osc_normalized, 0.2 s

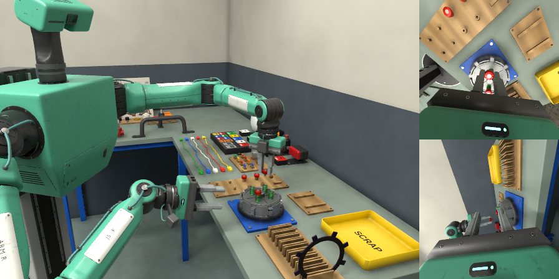R 535 5 147, 85 50 -16, -14 -8 -99, 40. L 640 246 138, 0 0 -100, 95 -30 0, 21. Base. Camera 714 -750 585, -25 91 -33, 97 26 0

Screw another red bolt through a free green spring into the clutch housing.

[0.000, -0.003, 0.000, 0.000, 0.000, 0.000, 0.26, 0.015, -0.114, -0.044, -0.005, 0.008, 0.543, 0.73, 0.000, 0.000, 0.000]
